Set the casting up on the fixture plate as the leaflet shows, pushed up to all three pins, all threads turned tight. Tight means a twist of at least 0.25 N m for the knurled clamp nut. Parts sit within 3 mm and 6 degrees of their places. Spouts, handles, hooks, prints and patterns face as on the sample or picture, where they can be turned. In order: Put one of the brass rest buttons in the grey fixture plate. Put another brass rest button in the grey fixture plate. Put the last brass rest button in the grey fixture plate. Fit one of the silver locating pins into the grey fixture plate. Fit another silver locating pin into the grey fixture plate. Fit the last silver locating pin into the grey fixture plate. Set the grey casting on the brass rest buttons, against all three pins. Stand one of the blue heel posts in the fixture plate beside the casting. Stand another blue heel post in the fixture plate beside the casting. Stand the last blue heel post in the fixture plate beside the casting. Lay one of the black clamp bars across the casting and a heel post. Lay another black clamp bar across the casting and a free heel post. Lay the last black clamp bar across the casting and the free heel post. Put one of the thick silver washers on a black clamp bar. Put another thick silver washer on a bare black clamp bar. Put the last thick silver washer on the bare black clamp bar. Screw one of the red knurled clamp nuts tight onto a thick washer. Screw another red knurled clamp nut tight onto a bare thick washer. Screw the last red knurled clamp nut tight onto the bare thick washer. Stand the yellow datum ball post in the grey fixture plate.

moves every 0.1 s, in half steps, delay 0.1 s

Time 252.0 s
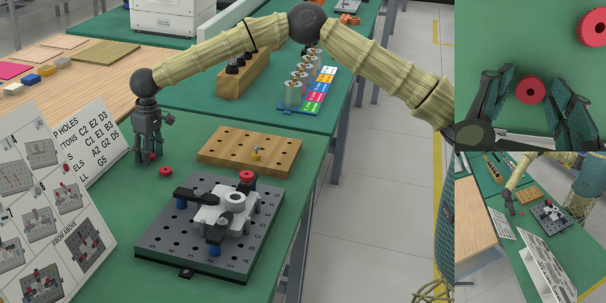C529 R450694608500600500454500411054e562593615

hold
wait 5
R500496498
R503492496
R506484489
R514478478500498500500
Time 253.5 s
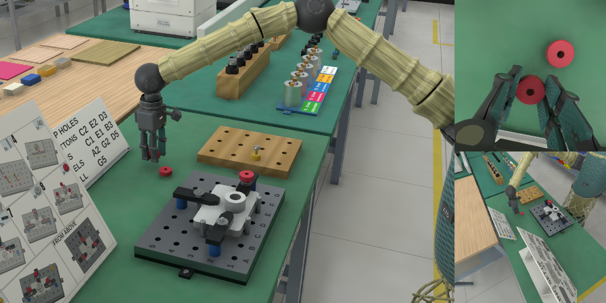C529 R456686596500600500466500406033e567584614

R540468427498462498500
R540468427500462500500e521470497
R542470428500462500500
R542470428498462498500
R540470425498462498500
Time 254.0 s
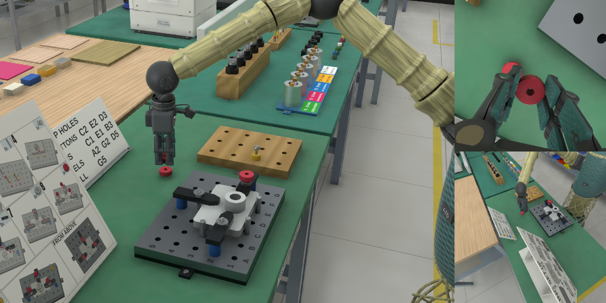C529 R467678577499600501501501400033e572574613

R540472425500462500500
R540472425500462500500e511480492
R540472425500462498500e509484493
R540476425498462498500
R540478425498464500500
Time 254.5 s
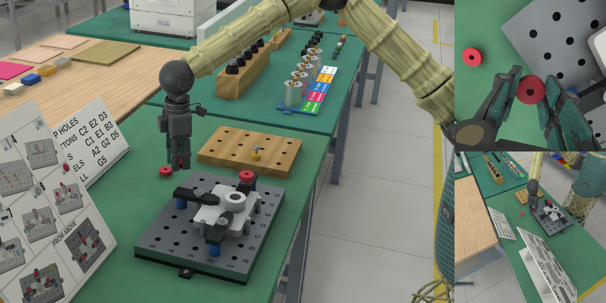C529 R478670556500600501537501407033e576568609

R540480427498464500500
R537482431500466500500e502490486
R534490437500472500500e498494486
R529498448500482498500
R523504459498490498500
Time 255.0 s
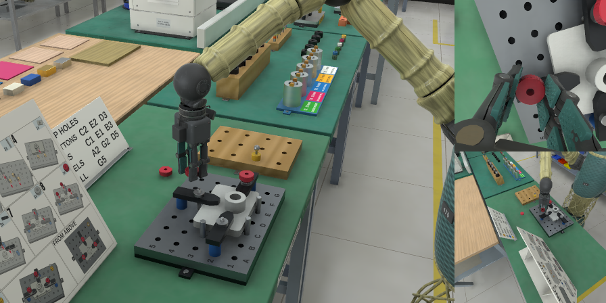C529 R488666538499600501564501423033e577564605

R515510472498496500500
R509516483
R505510493
hold
hold
